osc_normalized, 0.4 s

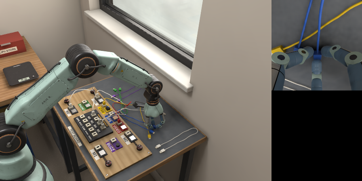R 508 -293 18, 3 -8 -100, 97 -22 5, 16, tips 0 -15 147, 15 9 147, -14 8 146. Base. Camera -279 -744 934, 64 46 -61, 58 -81 0

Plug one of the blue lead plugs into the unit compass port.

[-0.004, 0.000, 0.065, 0.000, 0.000, 0.000, 0.83, 0.000, -0.008, 0.002, 0.015, 0.007, -0.004, 0.012, -0.011, 0.000, 0.000, 0.000, 0.000]
